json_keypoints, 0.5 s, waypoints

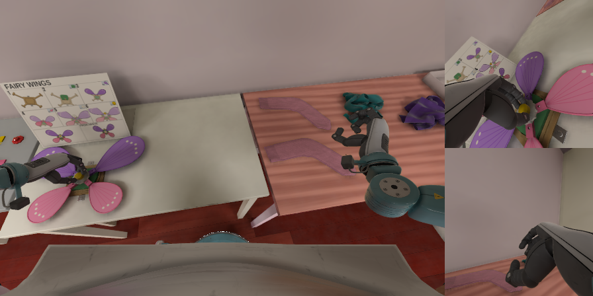R 468 -344 196, 79 20 -57, 55 -64 54, 17, tips 17 25 106, 17 70 108, 6 44 74. L 370 482 47, 0 0 -100, -95 31 0, 17, tips 14 -30 124, 24 -61 125, 6 -62 125. Base. Head 0 60. Camera 167 0 575, 50 0 -87, 0 -100 0
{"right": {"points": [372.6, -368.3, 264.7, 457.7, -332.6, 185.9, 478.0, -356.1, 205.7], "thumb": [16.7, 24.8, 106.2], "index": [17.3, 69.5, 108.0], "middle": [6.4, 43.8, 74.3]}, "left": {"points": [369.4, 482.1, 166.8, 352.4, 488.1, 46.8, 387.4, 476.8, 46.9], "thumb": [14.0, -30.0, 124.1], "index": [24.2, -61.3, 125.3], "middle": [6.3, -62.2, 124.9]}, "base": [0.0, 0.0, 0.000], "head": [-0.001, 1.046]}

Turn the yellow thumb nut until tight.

{"right": {"points": [373.0, -367.2, 265.0, 457.5, -331.6, 185.3, 478.5, -356.0, 205.7], "thumb": [16.7, 24.2, 106.2], "index": [17.0, 69.7, 107.8], "middle": [6.4, 43.9, 74.4]}, "left": {"points": [369.8, 482.4, 164.8, 363.9, 491.3, 44.8, 375.4, 472.9, 44.8], "thumb": [15.9, -45.7, 119.3], "index": [22.8, -55.2, 123.3], "middle": [6.2, -57.1, 122.8]}, "base": [-0.2, -0.1, -0.001], "head": [-0.003, 1.045]}
